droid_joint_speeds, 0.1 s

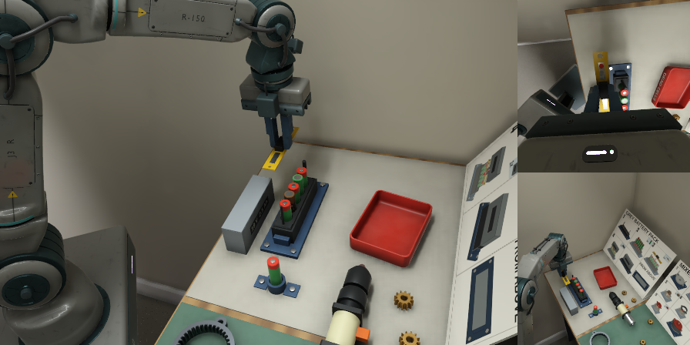R joints -10 14 4 97 -2 68 -40, 519 104 114, 0 -1 -100, 81 -58 1, 15. Torso joints 404. Camera 385 -561 604, 10 77 -63, 97 -23 -13

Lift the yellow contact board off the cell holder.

[-0.20, 0.19, 0.08, 0.09, -0.05, -0.28, 0.30, 0.91, 0.000]
